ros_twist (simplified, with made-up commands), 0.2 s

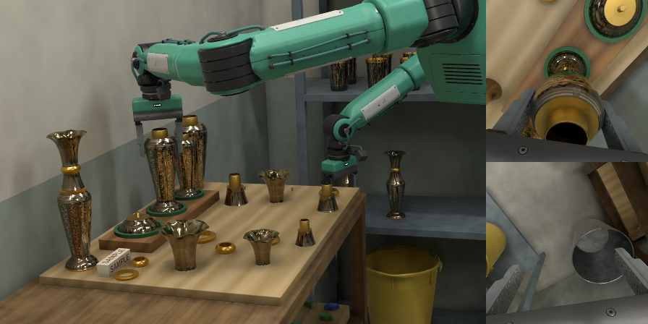R 561 -127 746, 0 0 -100, 0 100 0, 110. L 630 467 1011, 0 0 -100, 64 77 0, 75. Base. Camera -692 1599 1394, 67 -71 -24, -74 -67 -6

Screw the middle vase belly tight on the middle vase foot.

right_twist: {linear: {x: 0.000, y: 0.000, z: 0.000}, angular: {x: 0.00, y: 0.00, z: 0.00}}
right_gripper: {position: 0.110}
left_twist: {linear: {x: 0.001, y: -0.005, z: -0.003}, angular: {x: 0.01, y: 0.01, z: -1.94}}
left_gripper: {position: 0.065}
cmd_vel: {linear: {x: 0.000, y: 0.000}, angular: {z: 0.00}}
